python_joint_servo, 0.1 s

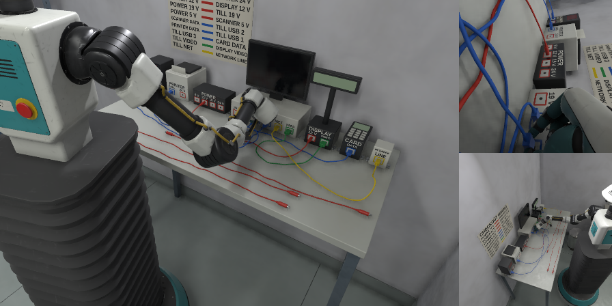R joints 15 35 79 73 -49 -98, 572 -404 38, 66 -18 -73, 40 91 13, 5, tips 11 31 125, 16 58 126, 7 44 67, -10 41 60, -22 41 54. Torso joints 433. Base. Camera -553 -555 695, 79 17 -59, 23 -97 3
arm.servo_j([0.267, 0.604, 1.384, 1.276, -0.850, -1.715])
arm.gripper.move(0.005)
arm.move_thumb(0.011, 0.031, 0.125)
arm.move_index(0.016, 0.058, 0.126)
arm.move_middle(0.007, 0.044, 0.067)
arm.move_ring(-0.010, 0.041, 0.060)
arm.move_little(-0.022, 0.041, 0.054)
torso.move(0.433)
base.move(0.000, 0.000, 0.000)

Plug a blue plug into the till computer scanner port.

arm.servo_j([0.255, 0.608, 1.392, 1.289, -0.824, -1.703])
arm.gripper.move(0.000)
arm.move_thumb(0.013, 0.041, 0.123)
arm.move_index(0.018, 0.047, 0.123)
arm.move_middle(0.007, 0.044, 0.065)
arm.move_little(-0.021, 0.041, 0.054)
